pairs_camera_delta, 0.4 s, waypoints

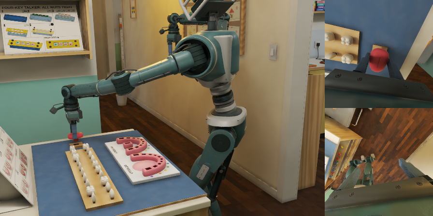R 69 -324 2018, 2 97 26, 36 -25 90, 110. L -418 125 1585, 2 96 26, -38 -24 89, 49. Base. Camera 1371, -2 -97 -26

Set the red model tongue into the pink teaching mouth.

R: position x=+0 y=+0 z=+0 | L: position x=+54 y=-43 z=-27 rotation rx=+0.1 ry=+0.0 rz=-0.2 grip=-6 | base forward=+0 left=+0 turn_left=+0.0
